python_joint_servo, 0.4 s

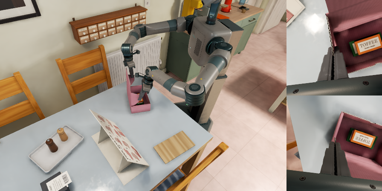R joints 81 15 -82 82 -93 98 58, 627 -30 196, -13 -2 -99, -14 99 0, 2. L joints 83 45 -95 114 65 -74 61, 618 205 162, 30 -6 -95, -21 -98 0, 2. Torso joints 756. Base. Camera 834 1105 1100, -19 -69 -70, -97 24 2
right.servo_j([1.411, 0.262, -1.439, 1.426, -1.630, 1.706, 1.019])
right.gripper.move(0.002)
left.servo_j([1.449, 0.792, -1.665, 1.998, 1.141, -1.287, 1.061])
left.gripper.move(0.002)
torso.move(0.756)
base.move(0.000, 0.000, 0.000)

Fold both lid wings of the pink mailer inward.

right.servo_j([1.389, 0.302, -1.450, 1.621, -1.750, 1.631, 1.421])
right.gripper.move(0.000)
left.servo_j([1.373, 0.752, -1.667, 2.122, 0.870, -1.391, 1.504])
left.gripper.move(0.000)
